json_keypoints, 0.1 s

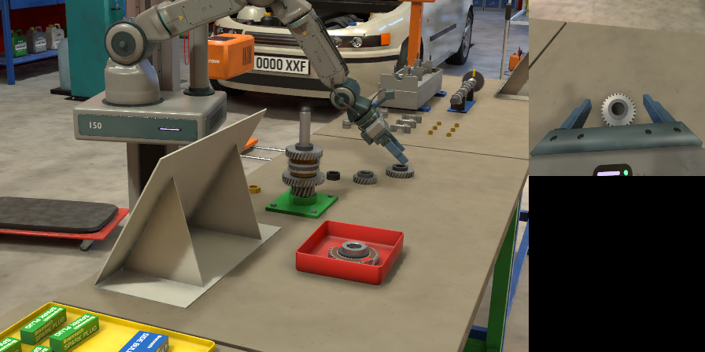R 5 722 859, -6 70 -71, 100 7 -1, 94. Base. Camera 2010 658 1420, -94 -14 -30, -15 99 1
{"arm": {"points": [11.8, 638.2, 944.3, -51.9, 718.2, 859.4, 62.0, 726.4, 858.5]}, "base": [0.0, 0.0, 0.000]}

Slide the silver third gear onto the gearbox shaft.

{"arm": {"points": [11.9, 638.3, 941.7, -51.8, 718.4, 856.9, 62.1, 726.5, 855.9]}, "base": [0.1, 0.0, 0.000]}
